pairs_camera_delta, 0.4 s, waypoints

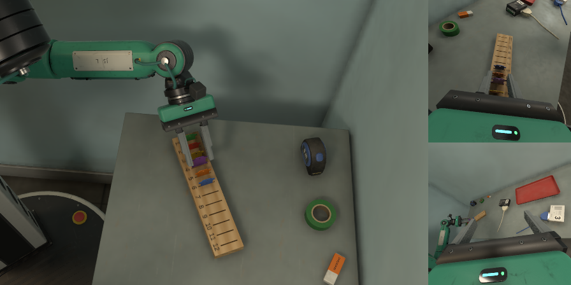R -270 382 454, 79 -1 61, 10 99 -11, 110. L -30 30 1018, 25 95 21, -94 29 -18, 34. Camera 971, 2 -48 -87

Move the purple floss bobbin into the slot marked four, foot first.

R: position x=+0 y=+0 z=+0 rotation rx=+0.0 ry=+0.0 rz=+0.0 | L: position x=+0 y=+4 z=+8 grip=-6
